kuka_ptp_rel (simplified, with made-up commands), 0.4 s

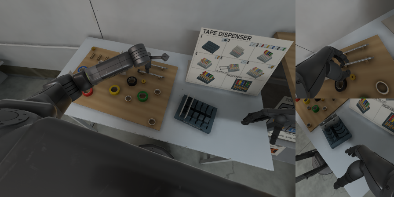R joints 48 70 -64 84 112 -79 -10, 333 -358 139, -71 27 -65, 68 53 -51, 96, tips 15 -12 123, 21 106 124, 4 106 125, -13 107 122, -28 104 102. L joints 40 34 -52 101 19 -81 66, 520 177 120, 3 -6 -100, -96 -27 -1, 21, tips 15 -29 124, 24 -65 126, 6 -65 125, -10 -40 66, -22 -39 59. Torso joints 349. Base. Head 19 61. Camera 58 19 673, 45 16 -88, 32 -95 0

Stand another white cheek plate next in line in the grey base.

R: PTP_REL {A1 -0.07, A2 -0.08, A3 -0.04, A4 -0.10, A5 -0.03, A6 0.07, A7 -0.07}
L: PTP_REL {A1 3.53, A2 -4.94, A3 4.67, A4 -14.12, A5 -6.11, A6 -12.23, A7 15.71}
L: GRIP(20.6)
SET_torso({t1 0.9})
